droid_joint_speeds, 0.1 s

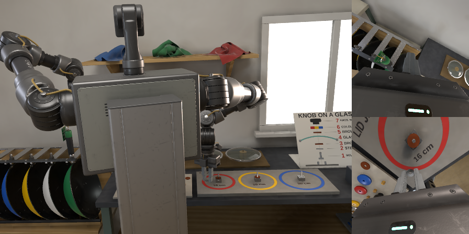R joints 76 53 -115 127 -65 -28 27, 329 -329 858, 0 0 -100, -74 -68 0, 20. L joints 123 25 -125 115 -56 -26 -5, 633 200 1170, 71 0 -71, 0 -100 0, 0. Torso joints 826. Base. Camera -852 98 1497, 94 -23 -26, -25 -97 -5

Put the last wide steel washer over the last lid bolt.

[0.20, 0.38, 0.05, 0.18, -0.12, 0.17, -0.18, 0.85, 0.00, 0.00, 0.00, 0.00, 0.00, 0.00, 0.01, 1.00, 0.000, 0.000, 0.000, 0.00]
